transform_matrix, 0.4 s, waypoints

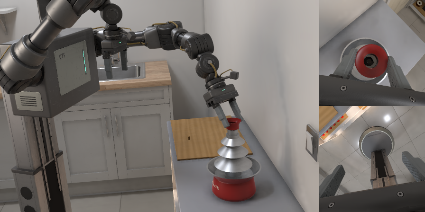R 317 4 431, 0 0 -100, 0 -100 0, 110. L 744 -11 271, 48 -30 -83, -52 -85 0, 55. Base. Camera 1035 -1312 791, -37 87 -32, 93 37 -7
right matrix: 1.000 -0.001 -0.001 0.317 -0.001 -1.000 0.000 0.004 -0.001 0.000 -1.000 0.431; gripper: 0.110
left matrix: 0.704 -0.525 0.478 0.744 -0.433 -0.851 -0.296 -0.011 0.563 0.001 -0.827 0.271; gripper: 0.055
base: 0.000 0.000 0.000

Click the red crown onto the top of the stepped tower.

right matrix: 1.000 -0.001 -0.001 0.317 -0.001 -1.000 0.000 0.005 -0.001 0.000 -1.000 0.431
left matrix: 0.702 -0.524 0.482 0.743 -0.432 -0.852 -0.297 -0.011 0.566 0.000 -0.824 0.265; gripper: 0.046
